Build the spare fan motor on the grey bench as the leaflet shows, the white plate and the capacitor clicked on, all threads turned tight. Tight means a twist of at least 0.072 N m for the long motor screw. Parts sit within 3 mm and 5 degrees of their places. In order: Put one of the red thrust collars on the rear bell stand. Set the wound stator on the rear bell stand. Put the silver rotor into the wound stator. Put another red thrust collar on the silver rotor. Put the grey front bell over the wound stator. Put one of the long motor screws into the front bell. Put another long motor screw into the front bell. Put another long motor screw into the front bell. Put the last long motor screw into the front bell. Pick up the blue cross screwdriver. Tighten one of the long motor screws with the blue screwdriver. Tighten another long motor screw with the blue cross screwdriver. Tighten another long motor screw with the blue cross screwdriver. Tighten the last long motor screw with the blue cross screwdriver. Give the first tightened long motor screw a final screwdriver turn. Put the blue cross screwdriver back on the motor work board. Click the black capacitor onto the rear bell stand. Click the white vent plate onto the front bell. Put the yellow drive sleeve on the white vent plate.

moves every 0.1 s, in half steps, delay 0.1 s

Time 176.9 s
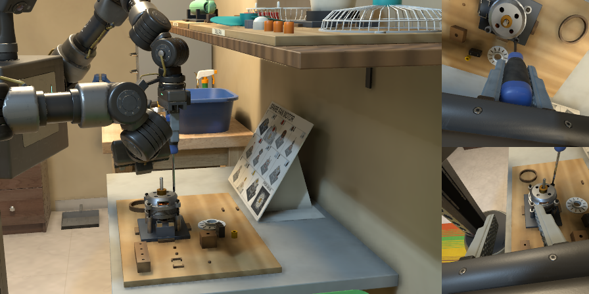C513 R452583567477547585595493530052e401543491 L468582620500600500458500591029e436489675

L500502500500388500500
L500502500500386500500
L498502500500386500500
L498502500500386500500
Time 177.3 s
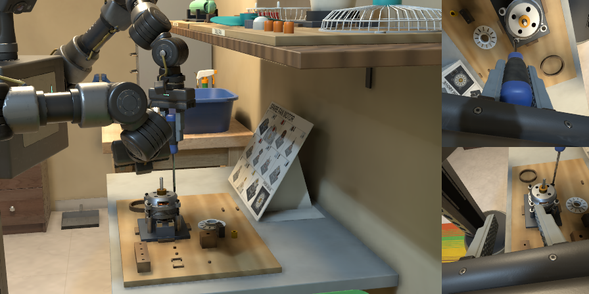C513 R452583567477547585595493530052e401543491 L468582620500600500407500536029e441492677

L498502500500386500500
L500502500500386500500
L500502500500386500500
L500502500500386500500e513514504
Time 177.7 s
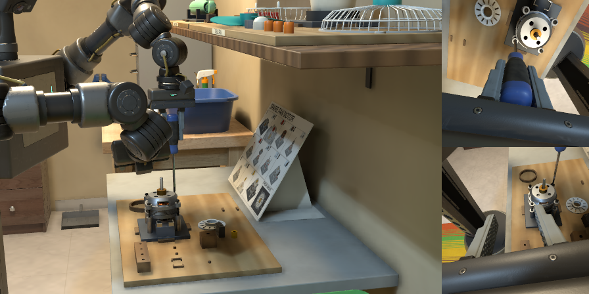C513 R452583567477547585595493530052e401543491 L468582620500600500408500460029e446497679

L500502502500386500500
L498502502500388500500e504504501
L498502500500388500500e498500500
L498502500500386500500e494494499
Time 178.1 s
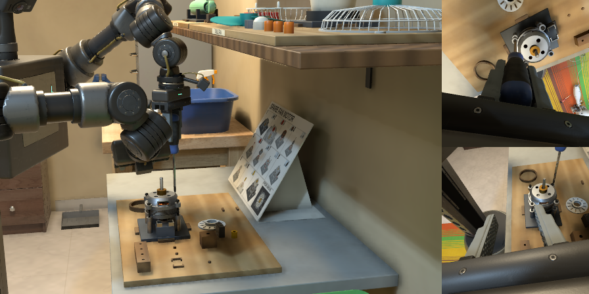C513 R452583567477547585595493530052e401543491 L468582620500600500463500407029e449501680

L500502500500386500500e496496501
L500502500500386500500e496492501
L500502500500386500500e498496500
L500502500500388500500e496494501
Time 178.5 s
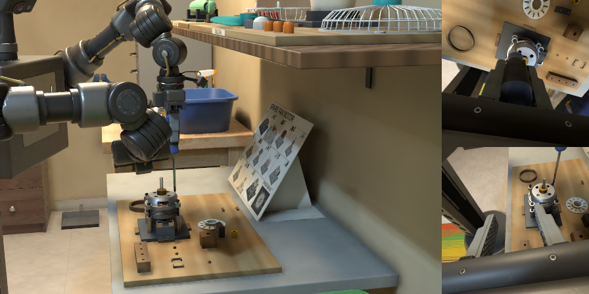C513 R452583567477547585595493530052e401543491 L468582620500600500539500408029e449501679

L500502500500386500500e496496501
L498500500500386502500e492490501
L498502500500386502500e496496503
L500502502500390500500e494492501
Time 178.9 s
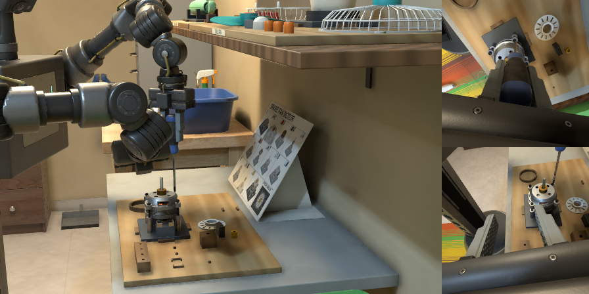C513 R452583567477547585595493530052e401543491 L468582620500600500592500461029e449501679

L500510502500416500500
L500516502500446500500e502502502
L498516500500472500500e502502502
hold
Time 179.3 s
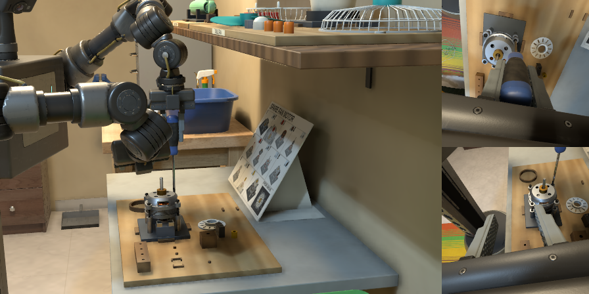C513 R452583567477547585595493530052e401543491 L468583620500600500598500519029e449502679

L500510500
hold
hold
L500510500500542500500
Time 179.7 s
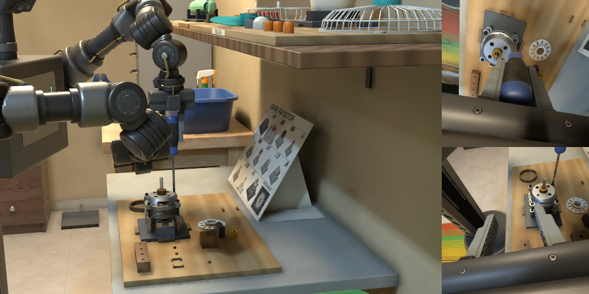C513 R452583567477547585595492530052e401543491 L468583620500600500597500524029e449501679

L500510500500584500500
L500510500500608500500
L500510500500612500500e479474496
L500510500500614500500e475472494
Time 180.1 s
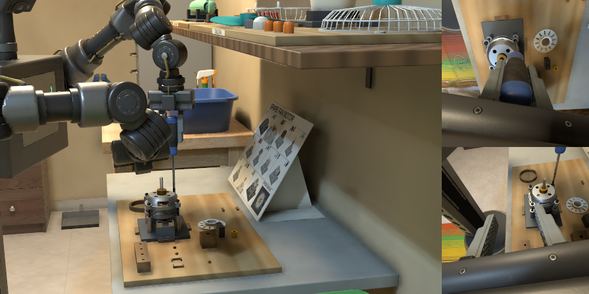C513 R452583567477547585595492530052e401543491 L468583620500600500598500481029e448500679

L500510500500614500500e475474494
L500510500500614500500e477478494
L502510500500614500500e478476492
L502510500500614500500e476476492
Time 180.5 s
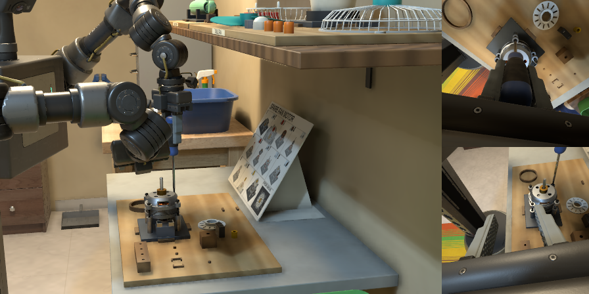C513 R452583567477547585595492530052e401543491 L468583620500600500559500419029e443495678

L500510500500614498500
L500510500500612498500
L502510500500612498500
L502510500500614500500e487488496
